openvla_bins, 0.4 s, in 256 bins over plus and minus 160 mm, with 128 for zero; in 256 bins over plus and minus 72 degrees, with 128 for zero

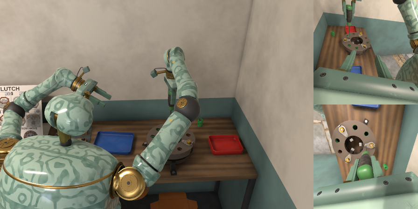R 67 -22 1353, -3 83 55, -26 -54 80, 29. L -224 -18 1305, 87 50 4, -27 53 -80, 52. Base. Camera 991, 2 -84 -55

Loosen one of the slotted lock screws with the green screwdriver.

127 124 126 128 150 143 44 128 128 128 128 128 128 121 128 128 128
